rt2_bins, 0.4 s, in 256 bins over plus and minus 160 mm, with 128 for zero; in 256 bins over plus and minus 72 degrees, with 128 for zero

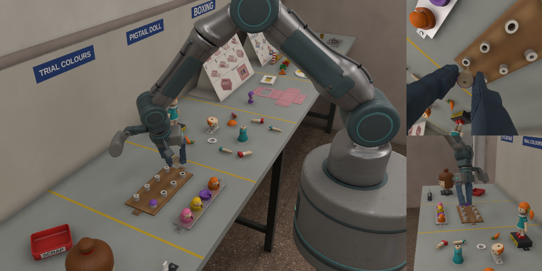R 570 98 83, 2 -37 -93, 88 44 -16, 28. Base. Camera 51 932 760, 37 -77 -51, -90 -43 -1

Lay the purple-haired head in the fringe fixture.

0 84 149 125 154 133 182 188 128 128 128
